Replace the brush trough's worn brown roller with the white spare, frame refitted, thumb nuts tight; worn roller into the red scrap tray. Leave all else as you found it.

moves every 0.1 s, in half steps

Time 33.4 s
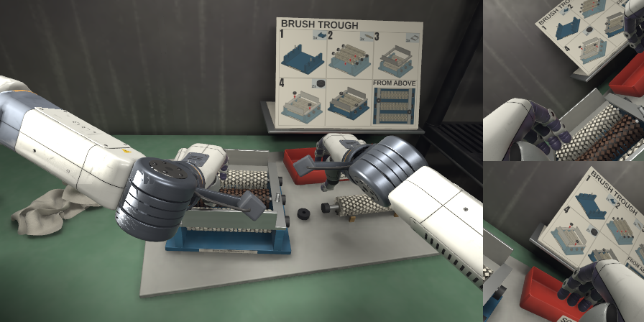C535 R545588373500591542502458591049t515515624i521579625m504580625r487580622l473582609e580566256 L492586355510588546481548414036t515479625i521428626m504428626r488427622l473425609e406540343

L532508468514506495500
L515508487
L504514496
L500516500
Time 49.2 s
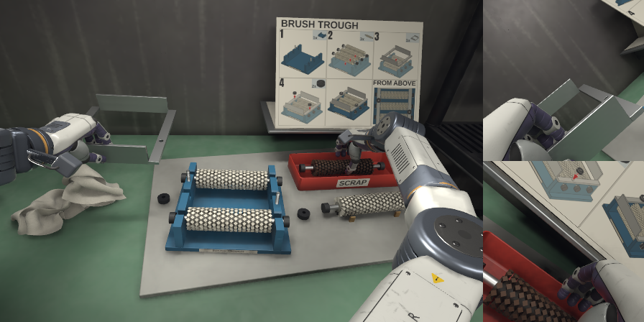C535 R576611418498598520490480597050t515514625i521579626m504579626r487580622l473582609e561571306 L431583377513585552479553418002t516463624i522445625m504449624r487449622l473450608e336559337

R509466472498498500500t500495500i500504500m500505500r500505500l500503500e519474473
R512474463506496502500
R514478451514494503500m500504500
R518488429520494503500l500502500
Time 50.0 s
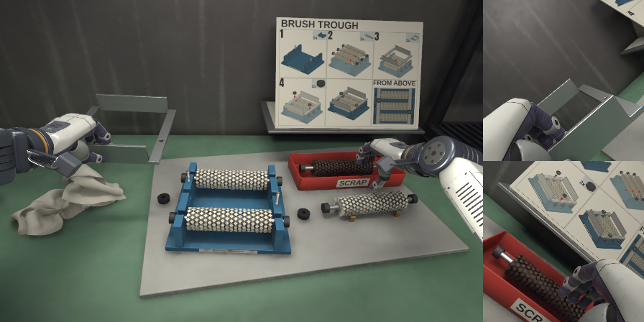C535 R581604392495593536485463592059t515509625i521583626m504584626r487585622l472586609e578572272 L431583377513585552479553418002t516463624i522445625m504449624r487449622l473450608e336559337

R509498433506498502500
R502498468
R501500488
hold
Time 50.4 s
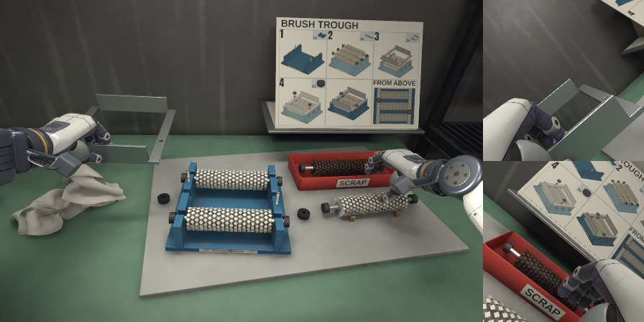C535 R582604383494592539485461591059t515509625i521583626m504584626r487585622l472586609e580573262 L431583377513585552479553418002t516463624i522445625m504449624r487449622l473450608e336559337

hold
Lm500509495l501503499
hold
hold
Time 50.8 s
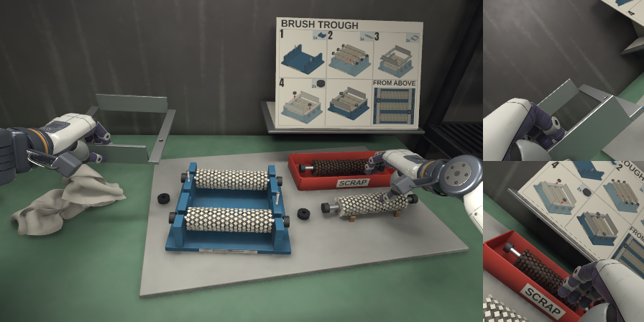C535 R582604383494592539485461591059t515509625i521583626m504584626r487585622l472586609e580573262 L431583377513585552479553418002t516463624i522445625m503449624r487449622l472450608e336559337

R502502500
hold
hold
hold
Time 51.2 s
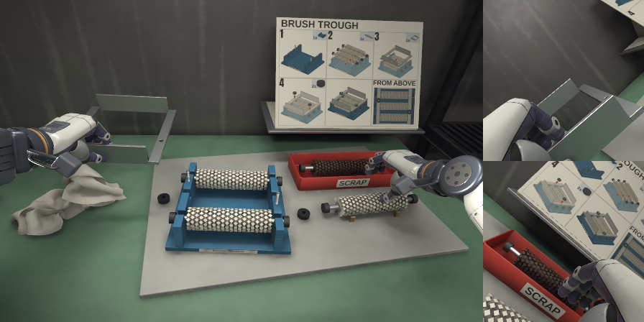C535 R582604383494592539485461591059t515509625i521583626m504584626r487585622l472586609e580573262 L431583377513585552479553418001t516463624i522445625m503449624r487449622l472450608e336559337

R498506498
R498516498
R498534498
R500546500e502502500
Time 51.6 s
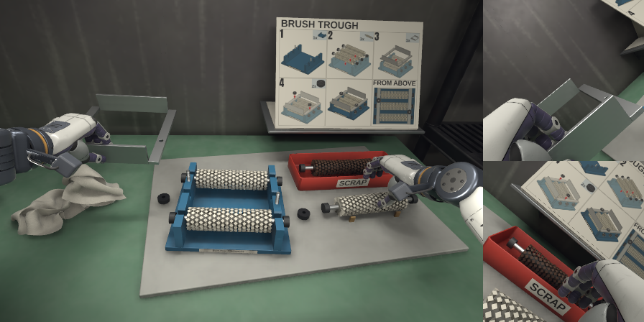C535 R582608383493592539485461591059t515509625i521583626m504584626r487585622l472586609e580573262 L431583377513585552479553418001t516463624i522445625m503449624r487449622l472450608e336559337

R500550500
R500546500
R500534498
R500520498t500505500i500494500m500494500r500494500l500493500
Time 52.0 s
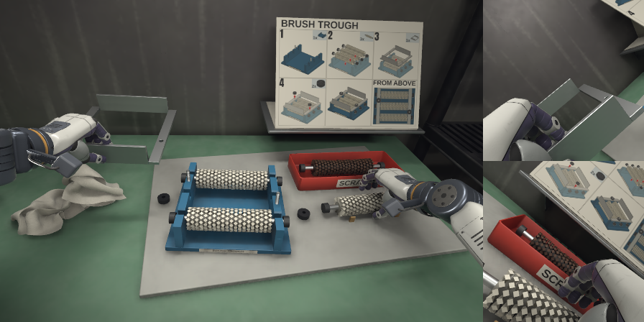C535 R582617383494592539485461591059t515509625i521583626m504584626r487585622l472586609e580574263 L431583377513585552479553418001t516463624i522445625m503449624r487449622l472450608e336559337

R500510498t500511500i500488500m500488500r500488500l500487500
R500506498m500488500r500488500
Rt500509500i500494500m500494500r500495500l500495500
Rt500507499i499495499m500498499r500498499l500496500
Rt502527493i499486496m500494497r500496499
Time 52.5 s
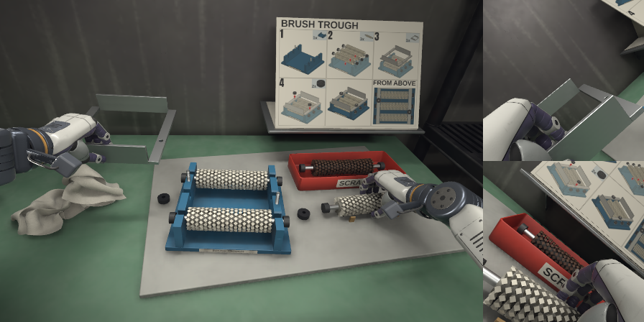C535 R582617383494592539485461591043t515516625i521575626m504575626r487575622l472574609e580575262 L431583377513585552479553418001t516463624i522445625m503449624r487449622l472450608e336559337

R500502500t504543484i499477493m500488496r501494498
Rt505547481i499474492m500487496r501494499
Rt505547480i499472491m501484495r501493499l500498500
R500498500t504544482i499473492m501485496r500494499
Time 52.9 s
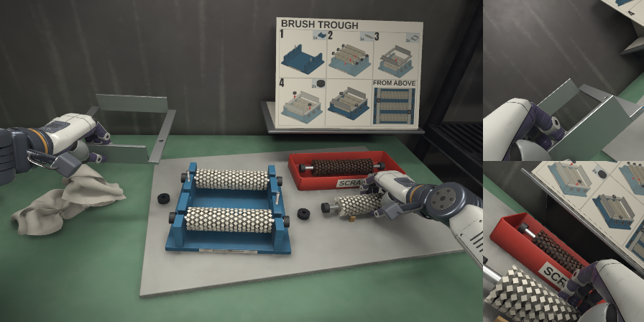C535 R582618383494592539484461591040t516519624i521574625m504575625r488575622l472571609e580575263 L431583377513585552479553418001t516463624i522445625m503449624r487449622l472450608e336559337

R500486500t503540485i500476493m501486496l500498500
R498468500t502534489i500479495m500488497r500495499
R490436499500500500500t501529492i500482496m500490498r500496499
R476412497498502500500t500524494i499485497m500492498
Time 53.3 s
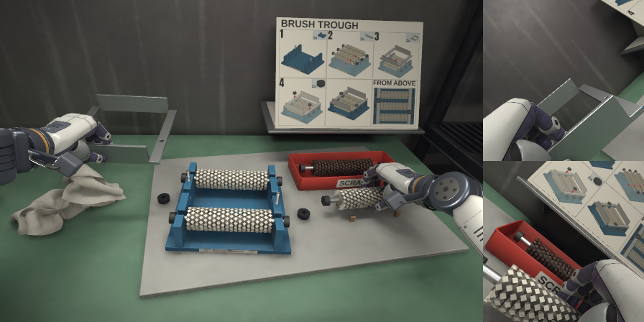C535 R581610383493592538484461591041t516518624i522574625m504574626r487574622l472569609e580574262 L431583377513585551479553418001t516463624i522445625m503449624r487449622l472450608e336559337

R450402495496504500500t500520496i499487498m500493499r500497499
R424408494492506498500t500518496i499489498m500494498r500498500 Lt501460478i497521490m502510495l501503499
R406424493490506499500t500517497
R396436493490506499500t500520496i500488498e495474520
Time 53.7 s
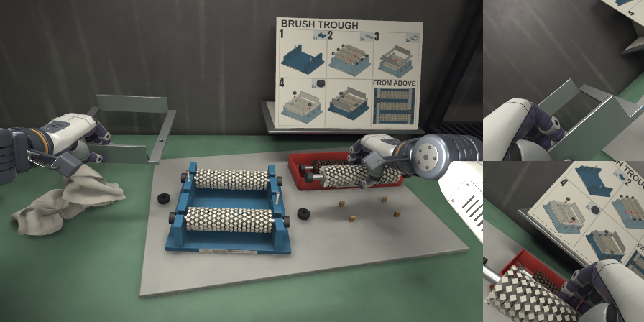C535 R566594382496594533488467593042t516516624i521574626m504574625r487574622l472569609e580570262 L431583377513585552479553418001t516463624i522445625m502449624r487450622l472450608e336559337

R387456492490506499500t501528493i500485496m500492498r501497499e495476524
R381474492490508499500t502535490i500481495m500490497r501496499e492476536
R375490492488508499500t502536489e490476543
R375496492488508501500t502537489i499480495m501489497l500499500
